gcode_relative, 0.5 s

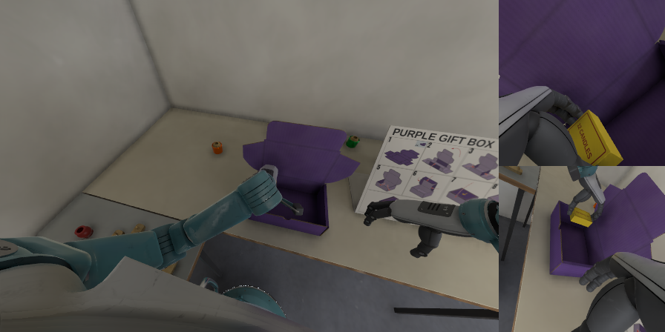R 365 -251 941, -8 -11 -99, 57 81 -14, 80, tips 15 0 125, 21 94 125, 4 94 126. L 447 52 872, 12 1 -99, -99 -10 -12, 71, tips 15 -3 124, 21 -89 125, 4 -90 125. Base. Head 17 50. Camera 151 22 1335, 61 19 -77, 30 -96 0

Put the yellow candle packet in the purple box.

T1 G91 G1 X0.0 Y0.0 Z0.0 A0.0 B0.0 C0.0 S80.3
T2 G91 G1 X0.6 Y-2.7 Z-61.0 A0.0 B0.0 C0.0 S56.4
